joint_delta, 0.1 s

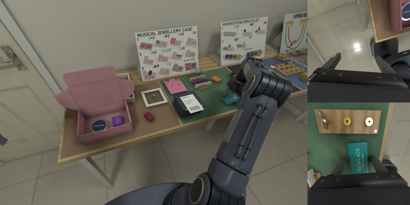R joints 35 42 -12 50 -7 74 40, 472 -611 836, 0 0 -100, -99 -15 0, 79. L joints -7 5 -29 81 -16 86 -42, 383 427 1030, 0 0 -100, -34 -94 0, 110. Torso joints 404. Base. Camera 49 -22 1417, 65 -18 -74, -27 -96 0

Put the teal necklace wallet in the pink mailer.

R498499500503500499501500 B500500500
